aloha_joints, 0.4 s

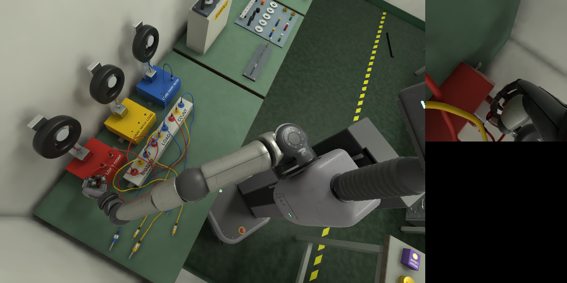R joints 89 4 -7 45 87 55 -125, 613 -407 88, -27 -91 -32, 96 -28 -4, 0, tips 14 32 90, 15 50 92, 6 38 54, -9 36 48. Torso joints 814. Base. Camera 428 -128 891, -31 -24 -92, -86 48 17
[1.545, 0.077, -0.125, 0.787, 1.517, 0.963, -2.178, 0.00, 0.014, 0.032, 0.090, 0.015, 0.050, 0.092, 0.006, 0.038, 0.054, -0.009, 0.036, 0.048, 0.814, 0.000, 0.000, 0.000]

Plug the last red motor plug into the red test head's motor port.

[1.506, 0.080, -0.121, 0.761, 1.518, 0.962, -2.174, 0.01, 0.018, 0.053, 0.074, 0.020, 0.029, 0.075, 0.006, 0.037, 0.052, -0.009, 0.036, 0.047, 0.814, 0.000, 0.000, 0.000]
